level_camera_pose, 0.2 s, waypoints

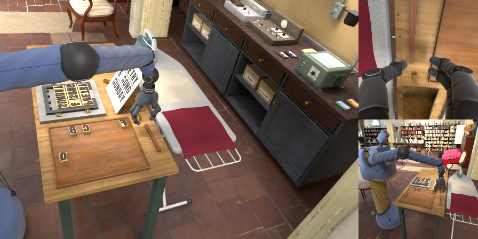R 2 980 1120, 0 100 1, -90 1 -44, 53, tips 0 -39 177, 15 37 178, -15 37 178. Base. Camera 1917, 12 64 76, 98 -18 0
R501745530500600501410501456053t500500500i500500500m500500500 B500500500

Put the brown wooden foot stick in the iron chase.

R505749530500600500410500456054m500500501
